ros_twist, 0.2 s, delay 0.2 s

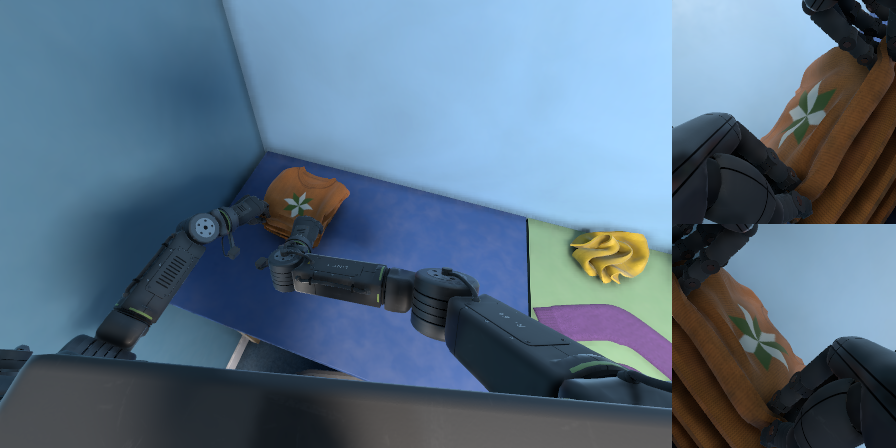R 495 110 861, 40 -13 -91, 91 1 40, 2, tips 12 30 105, 18 45 106, 2 43 107, -10 38 102, -23 40 92. L 536 236 862, 40 -13 -91, -69 61 -39, 0, tips 16 -31 105, 18 -45 106, 4 -42 106, -11 -38 102, -23 -40 92. Base. Head 4 57. Camera 121 6 1497, 54 4 -84, 8 -100 0

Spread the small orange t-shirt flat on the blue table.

right_twist: {linear: {x: 0.006, y: -0.001, z: 0.009}, angular: {x: 0.00, y: 0.00, z: 0.00}}
right_gripper: {position: 0.000}
right_thumb: {thumb_x: 0.000, thumb_y: 0.000, thumb_z: 0.000}
right_index: {index_x: 0.000, index_y: 0.000, index_z: 0.000}
right_middle: {middle_x: 0.000, middle_y: 0.000, middle_z: 0.000}
right_ring: {ring_x: 0.000, ring_y: 0.000, ring_z: 0.000}
right_little: {little_x: 0.000, little_y: 0.000, little_z: 0.000}
left_twist: {linear: {x: 0.001, y: -0.002, z: 0.010}, angular: {x: 0.00, y: 0.00, z: 0.00}}
left_gripper: {position: 0.000}
left_thumb: {thumb_x: 0.000, thumb_y: 0.000, thumb_z: 0.000}
left_index: {index_x: 0.000, index_y: 0.000, index_z: 0.000}
left_middle: {middle_x: 0.000, middle_y: 0.000, middle_z: 0.000}
left_ring: {ring_x: 0.000, ring_y: 0.000, ring_z: 0.000}
left_little: {little_x: 0.000, little_y: 0.000, little_z: 0.000}
cmd_vel: {linear: {x: 0.000, y: 0.000}, angular: {z: 0.00}}
head: {pan: 0.00, tilt: 0.00}
